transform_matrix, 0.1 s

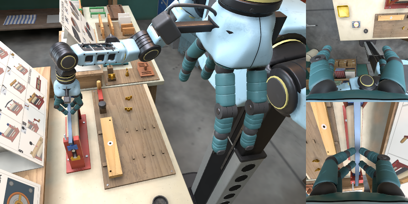R 538 -160 1002, 9 -1 -100, 99 5 9, 4, tips 19 -9 130, 19 11 131, -19 11 131, -19 -10 130. L 273 282 1418, 0 0 -100, 0 -100 0, 112, tips 19 66 131, 19 -66 131, -19 -66 131, -19 66 131. Base. Camera 418 487 1636, -21 -69 -69, -97 22 7
right matrix: -0.048 0.995 0.092 0.538 0.999 0.049 -0.005 -0.160 -0.010 0.091 -0.996 1.002; gripper: 0.004; thumb: 0.019 -0.009 0.130; index: 0.019 0.011 0.131; middle: -0.019 0.011 0.131; ring: -0.019 -0.010 0.130
left matrix: 1.000 0.001 -0.002 0.273 0.001 -1.000 -0.001 0.282 -0.002 0.001 -1.000 1.418; gripper: 0.112; thumb: 0.019 0.066 0.131; index: 0.019 -0.066 0.131; middle: -0.019 -0.066 0.131; ring: -0.019 0.066 0.131
base: 0.000 0.000 0.000

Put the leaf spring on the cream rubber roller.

right matrix: -0.049 0.994 0.094 0.538 0.999 0.049 -0.005 -0.160 -0.010 0.093 -0.996 0.987; gripper: 0.000; thumb: 0.019 0.022 0.108; index: 0.019 -0.035 0.086; middle: -0.019 -0.035 0.086; ring: -0.019 0.034 0.089
left matrix: 1.000 0.001 -0.003 0.272 0.001 -1.000 0.000 0.282 -0.003 0.000 -1.000 1.418
